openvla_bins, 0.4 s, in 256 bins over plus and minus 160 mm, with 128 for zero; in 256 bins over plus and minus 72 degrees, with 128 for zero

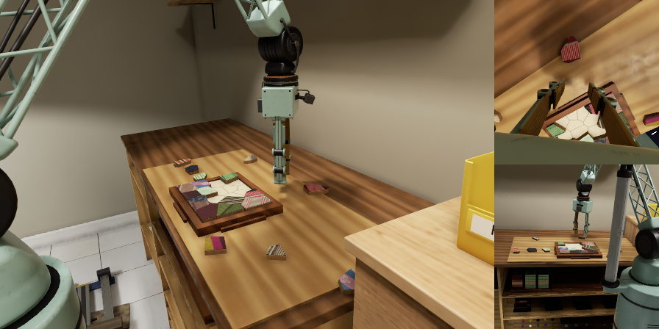R 99 18 976, 5 94 33, -25 33 -91, 63. Base. Camera 1230, -7 -94 -33

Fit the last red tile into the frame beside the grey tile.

186 132 134 127 107 121 91 128 128 128
